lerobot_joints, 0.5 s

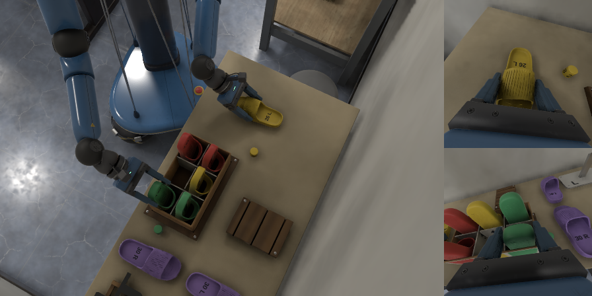R joints -1 24 66 -128 58 -63, 698 -56 140, 52 67 -52, 77 -64 -6, 62. L joints -16 -11 93 128 68 84, 453 281 27, 47 63 -61, 80 -60 0, 70. Torso joints 745. Base. Camera 1005 60 1367, -31 7 -95, 21 98 0
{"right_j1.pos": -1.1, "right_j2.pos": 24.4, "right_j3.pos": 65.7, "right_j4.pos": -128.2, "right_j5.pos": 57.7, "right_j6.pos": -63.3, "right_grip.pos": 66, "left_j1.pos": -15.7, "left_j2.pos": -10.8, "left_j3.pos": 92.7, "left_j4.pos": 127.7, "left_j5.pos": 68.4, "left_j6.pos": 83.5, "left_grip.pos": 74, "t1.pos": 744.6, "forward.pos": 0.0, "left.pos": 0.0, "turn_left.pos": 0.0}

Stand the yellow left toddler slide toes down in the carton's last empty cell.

{"right_j1.pos": -1.1, "right_j2.pos": 24.4, "right_j3.pos": 65.8, "right_j4.pos": -128.3, "right_j5.pos": 57.8, "right_j6.pos": -63.2, "right_grip.pos": 73, "left_j1.pos": -15.7, "left_j2.pos": -10.8, "left_j3.pos": 92.6, "left_j4.pos": 127.7, "left_j5.pos": 68.4, "left_j6.pos": 83.5, "left_grip.pos": 58, "t1.pos": 744.6, "forward.pos": 0.1, "left.pos": -0.1, "turn_left.pos": 0.0}
